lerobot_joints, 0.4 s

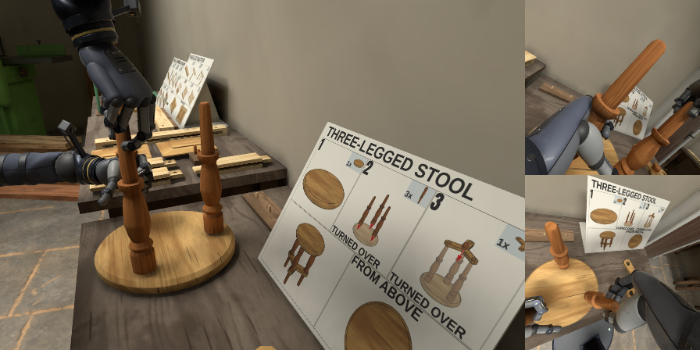R joints 114 21 -102 125 100 -89 154, 358 -36 278, -21 30 -93, 56 -74 -37, 17, tips 16 31 124, 24 63 125, 5 62 124, -10 43 56, -22 42 51. L joints -17 31 -15 116 114 -28 -12, 394 73 155, 1 -99 -12, -99 1 -16, 44, tips 0 28 112, 19 -31 80, 6 -32 77, -8 -25 78, -18 -30 93. Torso joints 696. Base. Camera 260 -635 437, 47 80 -37, 86 -51 -2
{"right_j1.pos": 113.7, "right_j2.pos": 21.0, "right_j3.pos": -101.6, "right_j4.pos": 124.7, "right_j5.pos": 99.8, "right_j6.pos": -89.3, "right_j7.pos": 153.5, "right_grip.pos": 17, "right_thumb_x.pos": 15.6, "right_thumb_y.pos": 31.0, "right_thumb_z.pos": 123.7, "right_index_x.pos": 24.4, "right_index_y.pos": 63.2, "right_index_z.pos": 124.6, "right_middle_x.pos": 5.5, "right_middle_y.pos": 62.1, "right_middle_z.pos": 123.8, "right_ring_x.pos": -10.1, "right_ring_y.pos": 42.8, "right_ring_z.pos": 55.9, "right_little_x.pos": -21.9, "right_little_y.pos": 42.1, "right_little_z.pos": 50.9, "left_j1.pos": -16.6, "left_j2.pos": 31.0, "left_j3.pos": -14.5, "left_j4.pos": 115.6, "left_j5.pos": 114.4, "left_j6.pos": -28.4, "left_j7.pos": -11.9, "left_grip.pos": 46, "left_thumb_x.pos": -0.3, "left_thumb_y.pos": 28.2, "left_thumb_z.pos": 112.0, "left_index_x.pos": 18.9, "left_index_y.pos": -30.6, "left_index_z.pos": 80.4, "left_middle_x.pos": 5.6, "left_middle_y.pos": -31.7, "left_middle_z.pos": 76.8, "left_ring_x.pos": -7.6, "left_ring_y.pos": -25.1, "left_ring_z.pos": 78.2, "left_little_x.pos": -18.4, "left_little_y.pos": -29.9, "left_little_z.pos": 93.4, "t1.pos": 695.8, "forward.pos": 0.0, "left.pos": 0.0, "turn_left.pos": 0.0}

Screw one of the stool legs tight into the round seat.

{"right_j1.pos": 113.3, "right_j2.pos": 21.0, "right_j3.pos": -101.6, "right_j4.pos": 123.9, "right_j5.pos": 99.7, "right_j6.pos": -89.2, "right_j7.pos": 152.4, "right_grip.pos": 2, "right_thumb_x.pos": 20.6, "right_thumb_y.pos": 53.0, "right_thumb_z.pos": 115.2, "right_index_x.pos": 22.1, "right_index_y.pos": 53.3, "right_index_z.pos": 121.4, "right_middle_x.pos": 5.4, "right_middle_y.pos": 54.6, "right_middle_z.pos": 120.7, "right_ring_x.pos": -10.6, "right_ring_y.pos": 42.4, "right_ring_z.pos": 56.4, "right_little_x.pos": -21.2, "right_little_y.pos": 41.3, "right_little_z.pos": 51.6, "left_j1.pos": -16.8, "left_j2.pos": 30.3, "left_j3.pos": -14.3, "left_j4.pos": 115.1, "left_j5.pos": 114.7, "left_j6.pos": -28.8, "left_j7.pos": -12.9, "left_grip.pos": 46, "left_thumb_x.pos": -1.3, "left_thumb_y.pos": 27.8, "left_thumb_z.pos": 112.6, "left_index_x.pos": 18.9, "left_index_y.pos": -30.4, "left_index_z.pos": 81.0, "left_middle_x.pos": 5.3, "left_middle_y.pos": -32.5, "left_middle_z.pos": 71.8, "left_ring_x.pos": -8.0, "left_ring_y.pos": -25.1, "left_ring_z.pos": 71.9, "left_little_x.pos": -15.5, "left_little_y.pos": -30.1, "left_little_z.pos": 93.3, "t1.pos": 695.6, "forward.pos": 0.1, "left.pos": 0.0, "turn_left.pos": 0.0}
